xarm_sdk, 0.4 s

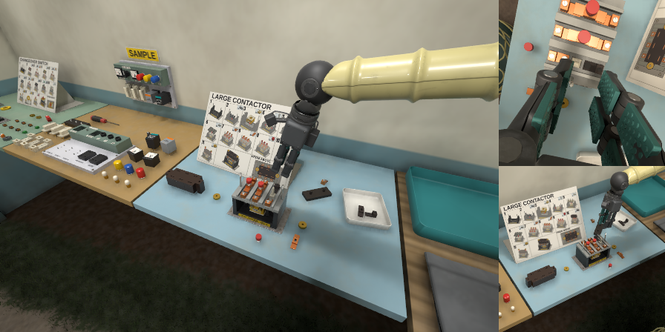R 630 79 212, 3 21 -98, 99 -14 0, 29. Base. Camera 133 25 580, 76 23 -60, 29 -96 0
arm.set_servo_cartesian([629.8, 78.6, 211.9, -179.9, -12.2, 82.0])
arm.set_gripper_position(223)
base.move(0.0, 0.0, 0.0)

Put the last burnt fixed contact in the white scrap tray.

arm.set_servo_cartesian([664.5, 105.0, 158.3, -180.2, -17.4, 82.0])
base.move(-0.1, 0.0, 0.0)
